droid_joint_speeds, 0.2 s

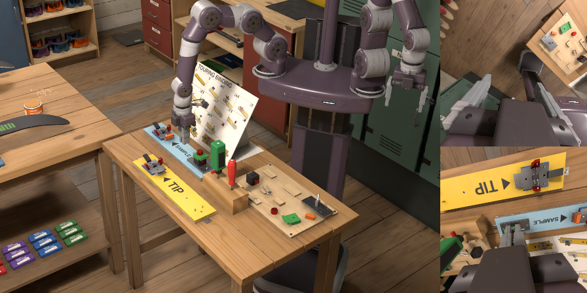R joints 41 41 24 102 1 14 -12, 331 -426 151, 0 1 -100, -51 -86 -1, 8. L joints 38 -6 1 133 0 52 -37, 248 333 429, 0 0 -100, 0 -100 0, 94. Torso joints 899. Base. Camera 2002 431 1346, -77 -33 -55, -39 92 0

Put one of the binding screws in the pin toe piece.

[0.30, 0.62, -0.25, -0.80, 0.01, 0.43, -0.31, 1.00, 0.00, 0.00, 0.00, 0.00, 0.00, 0.00, 0.00, 0.00, 0.000, 0.000, 0.000, 0.00]
